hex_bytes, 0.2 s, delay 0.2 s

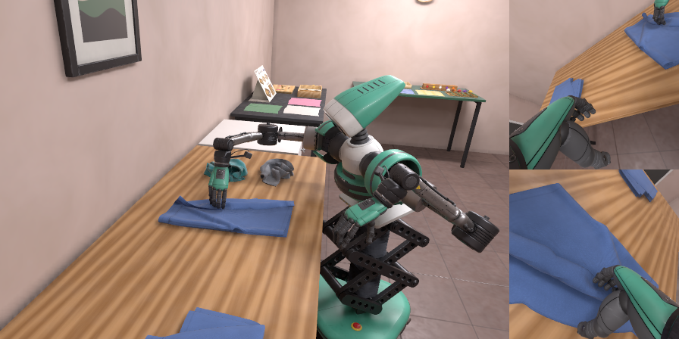R -103 705 1366, -2 94 34, -7 34 -94, 77, tips 15 1 124, 21 93 125, 5 93 125, -12 92 121, -27 90 109. L 295 575 885, 1 100 -1, 99 0 13, 75, tips 15 -2 124, 21 -92 125, 4 -92 125, -13 -92 122, -28 -94 108. Base. Camera 1540, 1 39 92, 100 -3 0

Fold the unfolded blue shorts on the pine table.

7F278F82980080080036A800800800800800800800800800800800800800800800800800800800800800377800800800800800800800800800800800800800800800800800800
